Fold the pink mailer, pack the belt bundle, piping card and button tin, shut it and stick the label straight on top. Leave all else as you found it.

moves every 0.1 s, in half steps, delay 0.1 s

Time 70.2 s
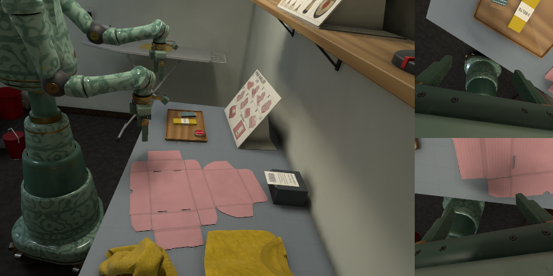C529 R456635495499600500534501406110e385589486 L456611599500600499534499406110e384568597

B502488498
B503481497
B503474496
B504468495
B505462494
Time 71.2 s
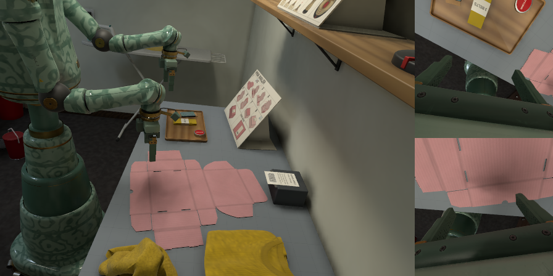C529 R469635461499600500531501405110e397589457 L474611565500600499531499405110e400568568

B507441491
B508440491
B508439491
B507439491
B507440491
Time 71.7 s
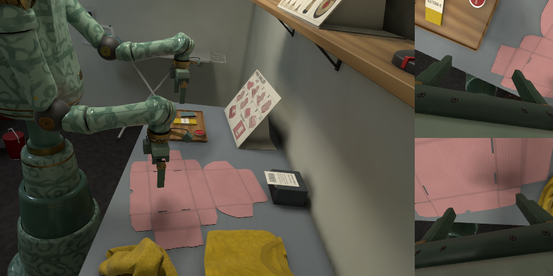C529 R481635429499600500527501404110e409589427 L489611533500600499528499404110e416568538

B507443491
B507445491
B507449492
B506452493
B505457494
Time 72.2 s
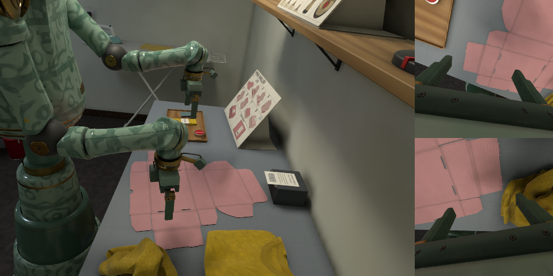C529 R491635398499600501524501403110e419589398 L502611502500600499525499403110e429568509

B505462494
B505468495
B504473496
B503479497
B502486498
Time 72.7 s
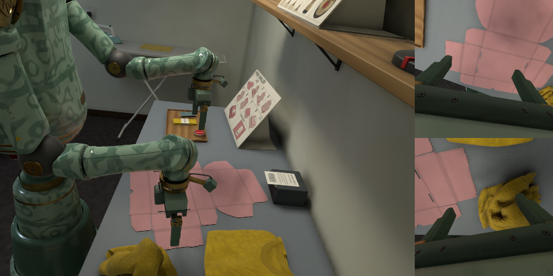C529 R497635380499600501523501403110e425589380 L509611483500600499523500403110e437568491

B501493499
hold
hold
hold
hold
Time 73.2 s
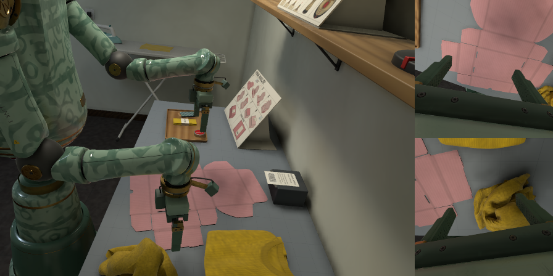C529 R497635377499600500522501403110e426589376 L510611481500600499523499403110e439568487

hold
R500502500 L500502500
R498508501e500510500 L498510501e500510500
R498518501e500520500 L498518501e500522500
R499528498e499532498 L500528500e502534499
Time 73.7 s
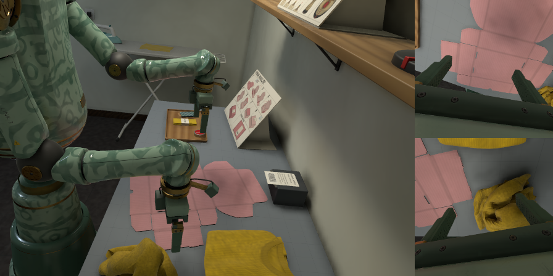C529 R497637377499600501522501403110e426589376 L510612480500600499523499403110e439568487

R500536500e502540499 L500536500e502540499
R500546500e500544500 L500546500e502546499
R500554500e499544506 L500554500e500548500
R500552500e499544506 L499550498e501548502
R498546501e499544503 L497548499e501548502
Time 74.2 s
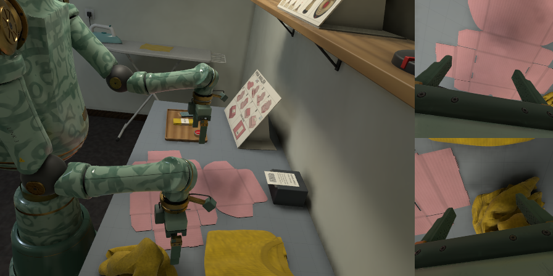C529 R497649377499600500522501403110e426599377 L510624480500600499523499403110e439579487

R499542498e500544500 L498544501e500546500
R499540498e502544499 L500540500e502546499
R500540500e502544499 L500540500e503546498
R500544500e501544502 L499544498e502548499
R498542501e501544502 L499542498e501548497
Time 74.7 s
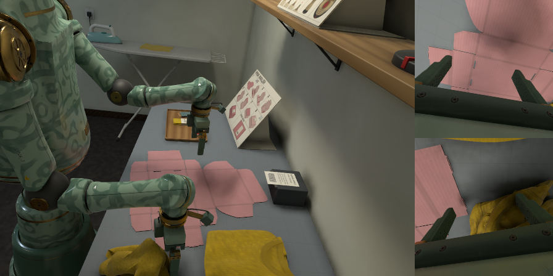C529 R497660377499600500522501403110e426611377 L510636481500600499523499403110e439592487

R498538501e502544499 L500538500e502546496
R499542498e502544499 L498542501e503546498
R499542498e502544499 L498542501e502548499
R497554499e501544502 L502540499e502548496
R497572499e498546508 L505544497e504548495
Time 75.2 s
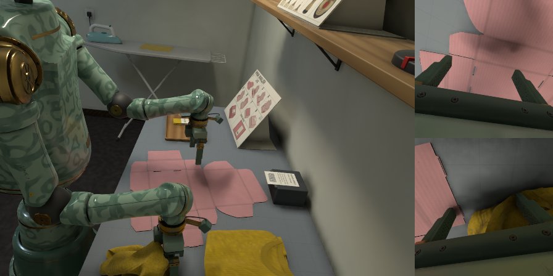C529 R497666377501600498522498402109e426622376 L509646481500600499523499403110e439604487

R505504497500500500500 L507496496e502496499
hold
hold
R500506500504500500500
L498498501
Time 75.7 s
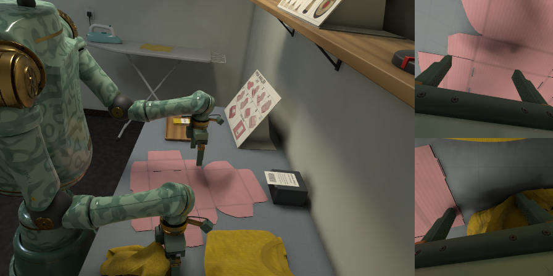C529 R498666377500600497522497403110e427623375 L510646480500600499523499403110e439606486

hold
hold
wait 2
L506500494498502501500
L514502484497508502500
L522502471494516502500e524480511
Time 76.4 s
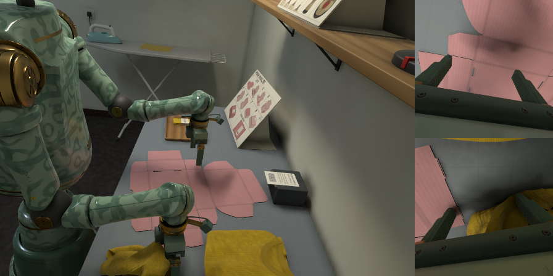C529 R498666377501600498522497402110e427623375 L511646480500600499522499403110e440605486

L529502464494520502500e533470517
L535502465492522503500e542458521
L538504473492522505500e549446521
L537502490492518505500e550438522
L538500514493512504500e549432523
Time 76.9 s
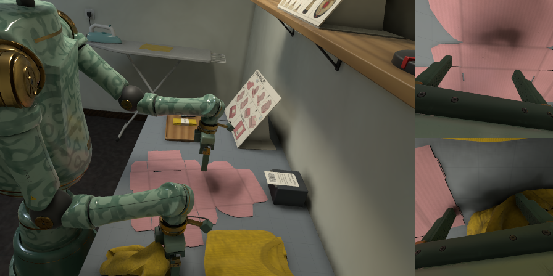C529 R498666377501600498522497402110e427623375 L518647472496600494505494400110e449595490

L540494536e546426523
L543488558497498499500e541426523
L543480577500490496500e534428523
L541474585502486492500e526436519
L536468581503486491500e519444514
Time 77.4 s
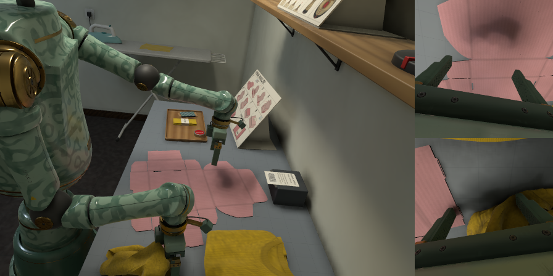C529 R498666377501600498522497402110e427623375 L528645483494599491502491400110e461577495

L529470570503486491500e518456512
L522476552503490493500e508468509
L512486530502494496500e505484504
Le501496502
hold
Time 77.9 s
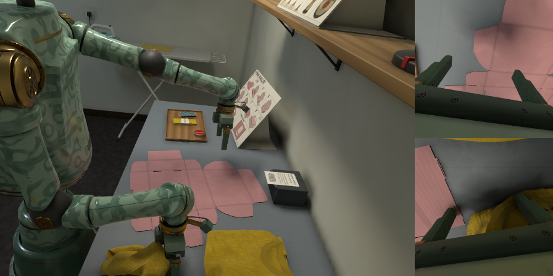C529 R498666377501600498522497402110e427623375 L535638499501600493512493401110e464566498

hold
hold
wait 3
L501500497
hold
hold
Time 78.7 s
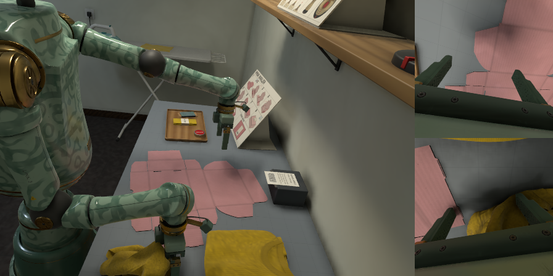C529 R498666377501600498522497402110e427623375 L535639499502600493512493401110e464566498

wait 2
R501506497500498500500
R502508492496496498500
R505512482492494495500
R509514473487490494500
R514518462479488490500
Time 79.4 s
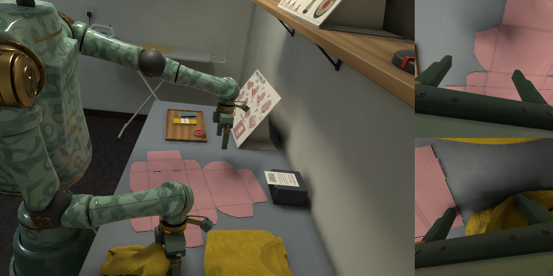C529 R499666376503600496525495403110e427623375 L535638499502600493512493401110e464566497

R517522453470484486500 L503500498500500500500
R503502498500500500500 L502500496
R503500501
L500500500
R497500499
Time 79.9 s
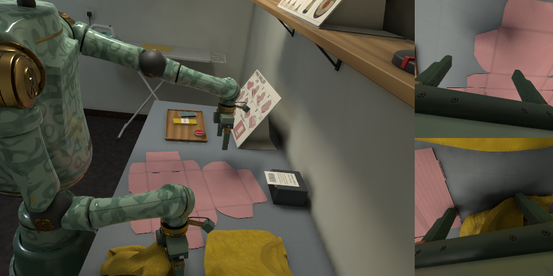C529 R500665374504600495528494404110e427623374 L536639498502600493512493401110e464566497

hold
hold
hold
R500496500
R500474500
R500446500e516496466
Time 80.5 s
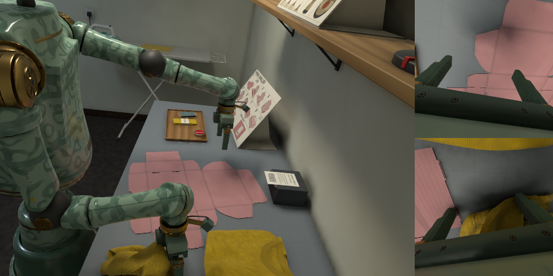C529 R500665374504600494528493404110e426623374 L535639498502600493512493401110e464566498

R502420503e532492439
R508406509e555482412
R522406526e588458379 Le501498497
R532414539e613430372
R535420539502500503500e619416401
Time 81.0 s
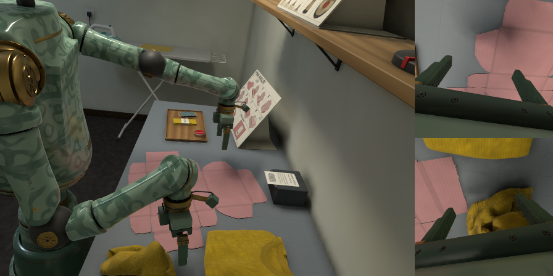C529 R503645377506600493528492404110e438619356 L535639499502600493512493401110e464566498

R536420541e612416444
R532430539e589430476
R525446531e564446492
R514470517
R506488506
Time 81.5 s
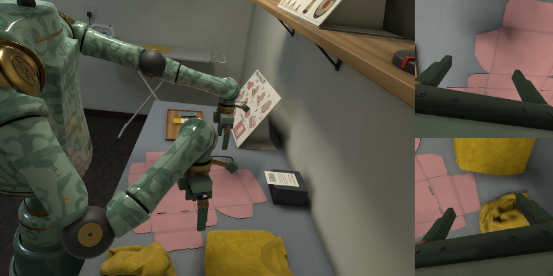C529 R511627387505600493528492404110e463600342 L535639499502600493512493401110e464566497

hold
R498498501500500500500
hold
hold
hold
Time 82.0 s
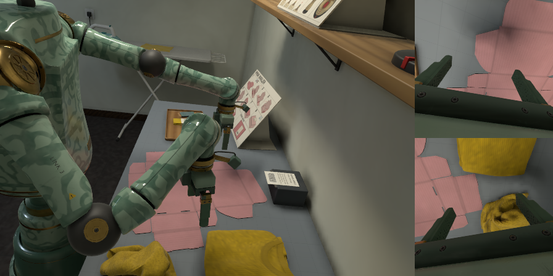C529 R512626387504600493528492404110e465599342 L535639498502600493512493401110e464566497

R501498497500498500500
R502498496498494497500
R507496496496486493500
R512494492493478493500
R516492487489470490500
R519490485487464487500
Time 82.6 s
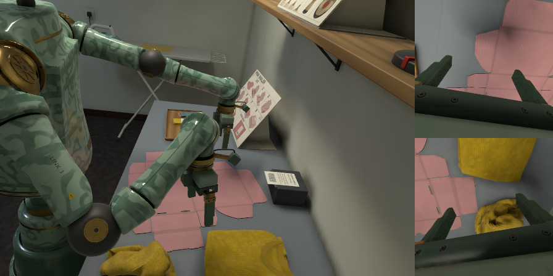C529 R514625386509599490539488409110e465598341 L535639498502600493512493401110e464566497

R523486485483456485500
R528482484479448483500
R531476482474440481500
R533472485471434481500
R536466489465428480500
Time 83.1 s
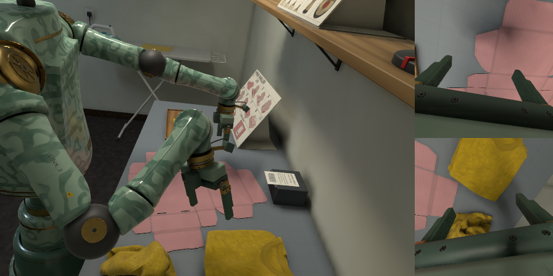C529 R521621382530593481572465440110e465596337 L535639498502600493512493401110e464566497

R538462492458422479500
R537456495451420479500e499486479
R535450503444416477500e496486479
R533444510437412476500e496482476
R531438518429410475500e497480473
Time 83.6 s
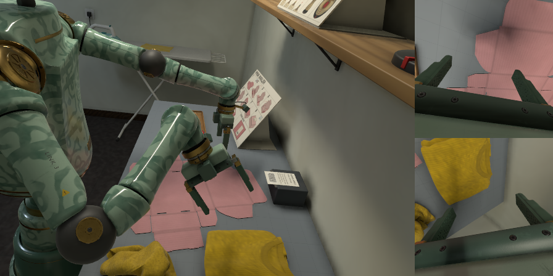C529 R531609381562575479578441522110e465591332 L535639499502600493512493401110e464566497

R527434528421408470500e496478472
R522428538413408466500e493478471 Le499502503
R518420550403408458500e493476471
R516414558400414448500e493476474 Le501496494
R513414563404424441500e494478476
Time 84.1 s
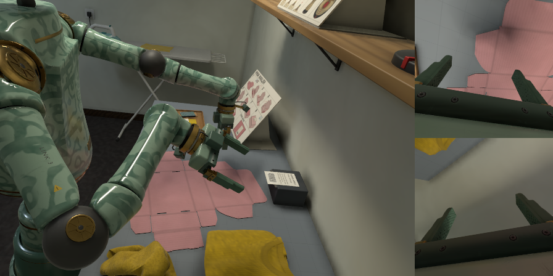C529 R538591390591541499509483598110e464585325 L535639498502600493512493401110e464566498

R510414567412436433500e495482482 Le501498497
R510420567422448431500e497486488
R509428566431454430500e497490492
R505442563439458432500e500494496
R499456568443458434500e502496499
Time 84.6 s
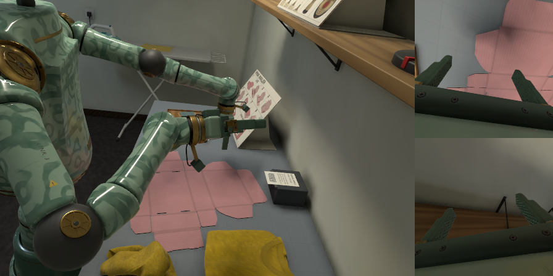C529 R541570407594495535475562575110e464581322 L535639498502600493512493401110e464566497

R487472573443458437500e506496501
R472490575443456442500e507494503
R458506575441454445500e508492502
R442518573439452447500e508490502
R429526567440450448500e511488502
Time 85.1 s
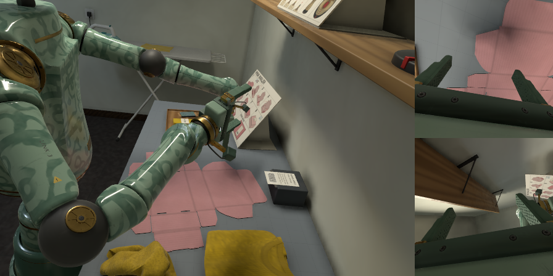C529 R535566427564481575500597524110e465579322 L535639498502600493512493401110e464566497

R419536559439448449500e511484502 Le499504506
R415544546440446451500e513482501
R415548531442446452500
R415552517445446452500
R423558500445448452500
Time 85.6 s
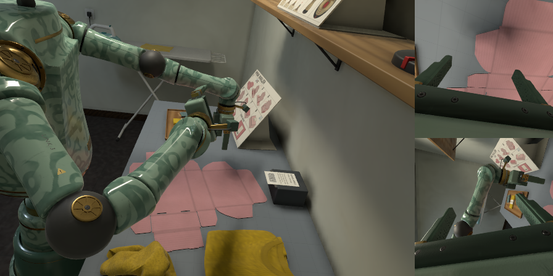C529 R514577440519510598545588482110e468575322 L535639498502600493512493401110e464567498

R434562483447448456500
R444564469448450457500
R457562459451452458500e509484503
R467558450452456459500e509486503
R477552443454458463500e509484503 Le501498497
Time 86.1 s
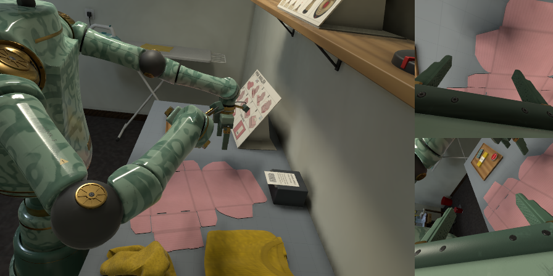C529 R499594433490552585584550479110e471569322 L535639499502600493512493401110e464566498

R489546438455460467500e509484503
R497538437459462470500e510484505
R502534437461466473500e509484503 Le500500500
R507526438462468475500e507486503
R512518442466472477500
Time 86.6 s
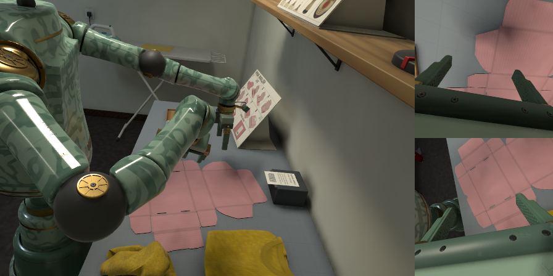C529 R497605417485583554598518498110e472566322 L535639499502600493512493401110e464566498

R514514448470476479500
R514510452472478482500
R513506458476480485500
R512502464480484487500e503498501
R511500469483488489500
